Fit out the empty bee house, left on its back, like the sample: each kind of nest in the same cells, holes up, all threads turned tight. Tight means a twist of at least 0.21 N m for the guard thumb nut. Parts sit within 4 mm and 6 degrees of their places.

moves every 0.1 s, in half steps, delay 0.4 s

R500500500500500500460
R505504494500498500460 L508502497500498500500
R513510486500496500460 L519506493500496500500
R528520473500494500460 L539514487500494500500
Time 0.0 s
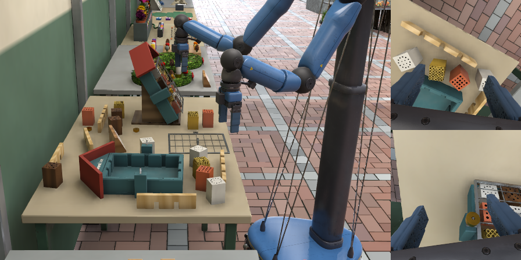C521 R485646834500600500533500406094e558609810 L533646634500600500533500406094e600612669

R542532456500490500471 L562522480500488500500
R559542439500486500500 L584526475500484500500
R569548426500482500500 L602530474500482500500
R577548419500482500500 L615532480500478500500
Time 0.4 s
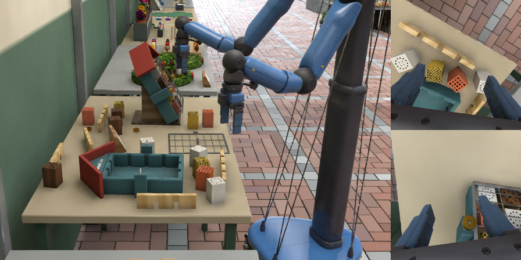C521 R487648832500600500535500406064e559611809 L535647633500600500535500406094e602613669

R579544415500482500500 L618528488500478500500
R579538415500484500500 L615522498500478500500
R581532416498486499500 L611518507501478498500
R581528414498486499500 L594520511501480498500
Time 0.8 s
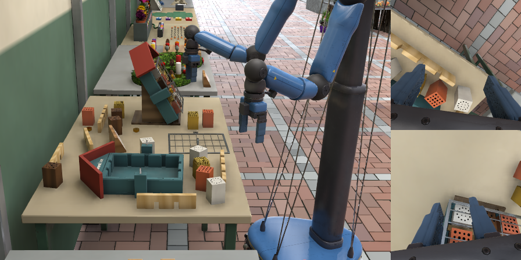C521 R500658817500600500546500411042e573619801 L555653628500600500547500412094e615619672

R581524412498486499500 L570524510498486499500
R581518410498486499500 L542526509499492497500
R584512409498488499500 L518524504501496498500
R584508409500490500500 L504518500
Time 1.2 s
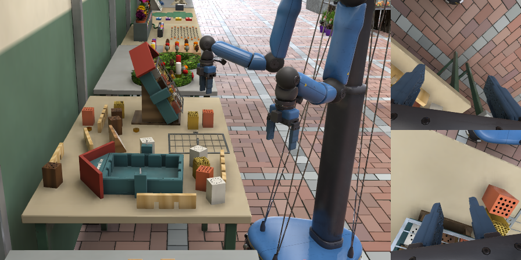C521 R518666798500600501556501417042e594625794 L581658628499600500561501421094e632624681

R581506410500490500500
R581506412498490499500
R581506412496490498500
R571508423498492499500
